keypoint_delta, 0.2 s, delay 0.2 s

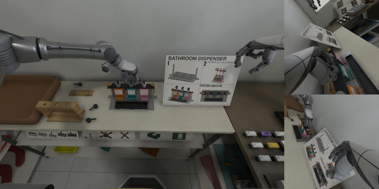R 423 325 409, 0 100 0, -55 0 83, 36, tips 14 24 134, 26 77 136, 7 77 135, -11 43 71. L -65 517 509, 0 100 0, -100 0 -8, 26, tips 15 -29 134, 26 -72 135, 6 -70 135, -11 -46 61. Base. Head 1 51. Camera 652, 0 78 63, 100 0 0

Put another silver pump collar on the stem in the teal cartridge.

R500500500503500496498500503t500501500i500500500m501499500r500500500 L500499500497500491503500510t500502499i500498500m500498500r500500500 B500500500
